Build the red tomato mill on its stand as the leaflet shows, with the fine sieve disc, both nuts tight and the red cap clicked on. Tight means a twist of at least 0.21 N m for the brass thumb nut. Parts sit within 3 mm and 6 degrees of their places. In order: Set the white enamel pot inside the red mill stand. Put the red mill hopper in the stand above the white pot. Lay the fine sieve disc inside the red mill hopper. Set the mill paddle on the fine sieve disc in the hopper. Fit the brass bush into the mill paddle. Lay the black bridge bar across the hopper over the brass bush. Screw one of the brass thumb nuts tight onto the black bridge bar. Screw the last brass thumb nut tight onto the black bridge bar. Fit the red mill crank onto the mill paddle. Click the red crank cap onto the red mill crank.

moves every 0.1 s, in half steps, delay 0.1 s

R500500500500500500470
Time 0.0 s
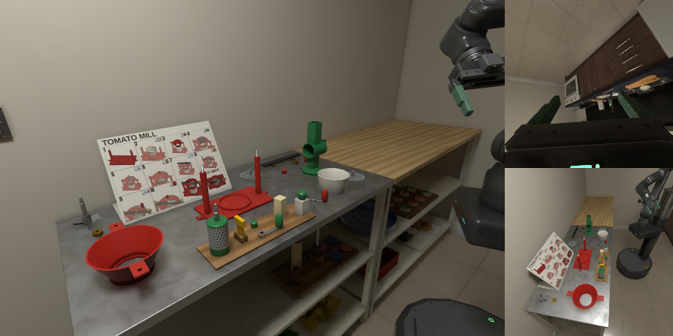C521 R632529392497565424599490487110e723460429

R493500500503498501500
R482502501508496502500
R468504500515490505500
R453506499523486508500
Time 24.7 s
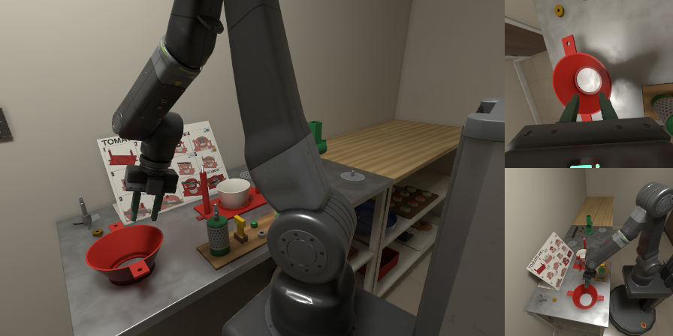C521 R432587390467594490583534545036e495460355

R536516490490532510500
R536518490492532509500
R535522492493528507500
R524528495495520506500
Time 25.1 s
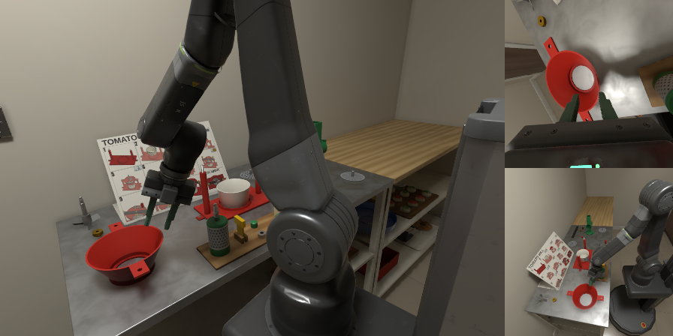C521 R439591388458590493588543520036e499459355

R513532498496512504500
R506522500
hold
R501500499
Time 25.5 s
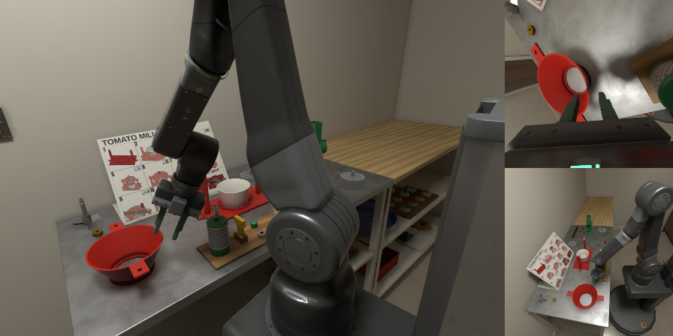C521 R443597387454589495588546510036e497460358

hold
hold
hold
R499500499
hold
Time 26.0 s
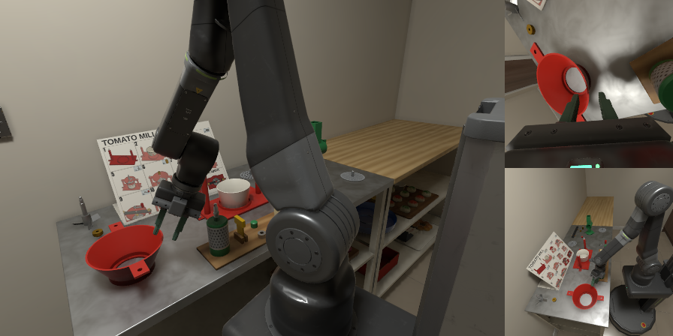C521 R443597387454589494588546510036e497460358

hold
R501500499
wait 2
R493514499
R484530499
R477542498
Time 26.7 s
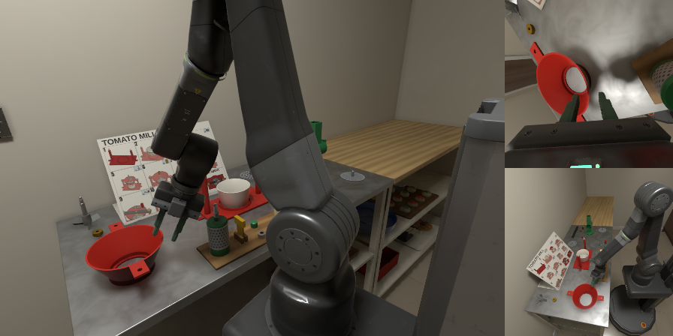C521 R442598387454589495588546510036e495461359

R476544499
R480538498
R489526498
R496512499
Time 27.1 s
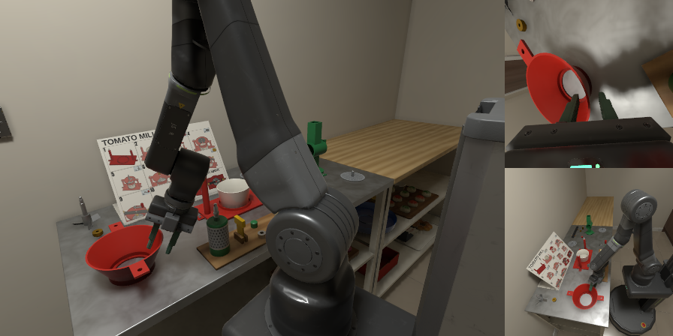C521 R437607387455589495588546510036e484466365

hold
R501498499
hold
hold
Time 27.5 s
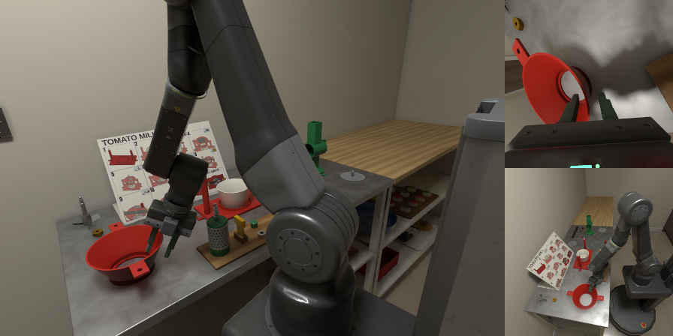C521 R436609387454589494588546510036e482467367

hold
R501498499500500500464
hold
hold
R501500501
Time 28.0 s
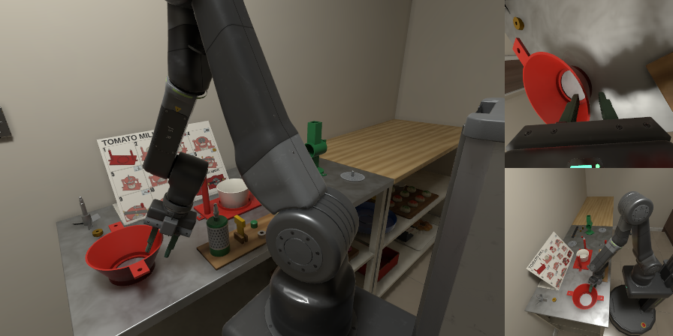C521 R436609386455589494588546510036e482467366

hold
hold
R503490500501502501500
R504472501
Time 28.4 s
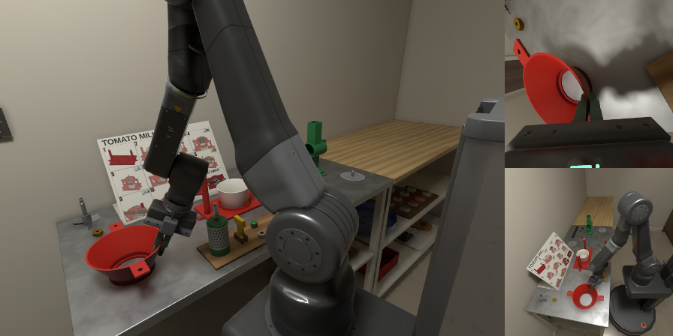C521 R436609387454589494588546510004e482467367

R509448511500508500500
R519426526500520500500
R530416539501530501500
R535412547502536504500
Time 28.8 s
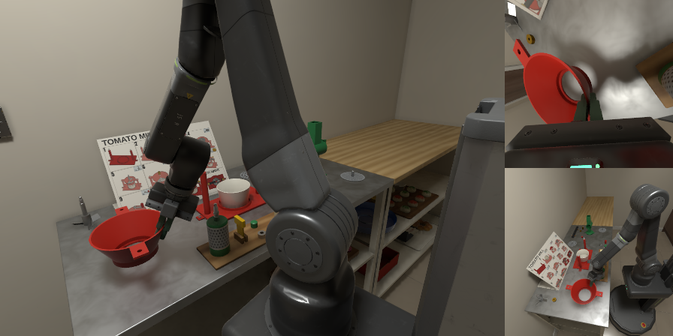C521 R439597391455589500589545500004e492462360

R534412551500538503500
R534412551501536501500
R536414550501536501500
R536418550500538503500
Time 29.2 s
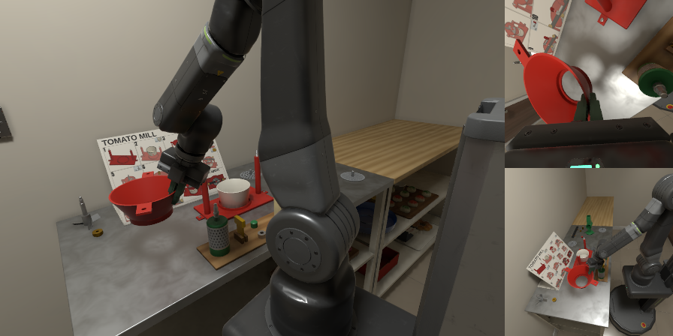C521 R447578402457589512586545476004e511456348

R537424551501538501500
R537432551501536501500
R534440551503536503500
R537448551501536501500
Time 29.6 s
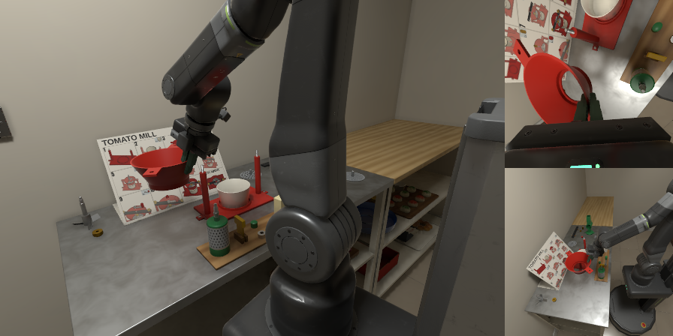C521 R455563413462589524575545452004e523455340

R537456551501536501500
R537464551501538501500
R537472551501538501500
R537478548501536501500
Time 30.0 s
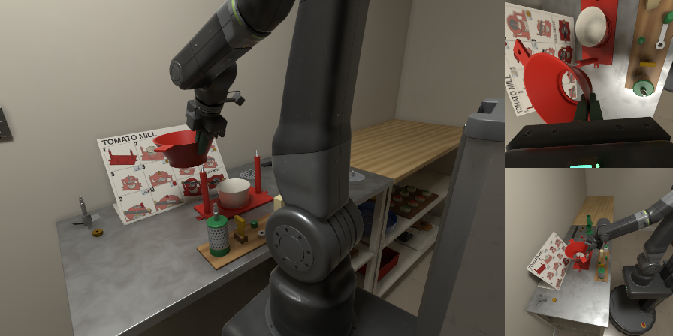C521 R463554424470589534559545433004e525456337

R537486548501536501500
R538492550501536501500
R538500550501536501500
R538508550503536500500
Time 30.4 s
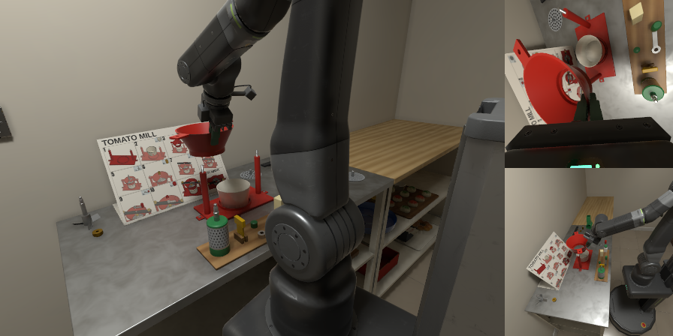C521 R472552435481589541538545419004e523455340

R537526548503536500500
R535550544501534501500
R529572536501528501500
R519588523503518500500
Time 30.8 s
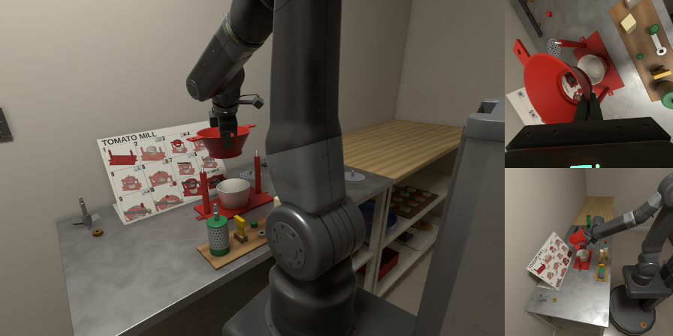C521 R480560445492589545515545412004e517456348

R510582510
R504562501500502500500
R501536499
R500514497
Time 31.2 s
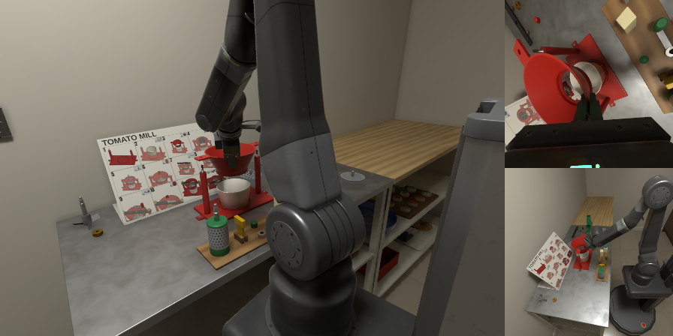C521 R482576448495589545510545411004e509458360

hold
hold
R501498499503500500500
hold
hold
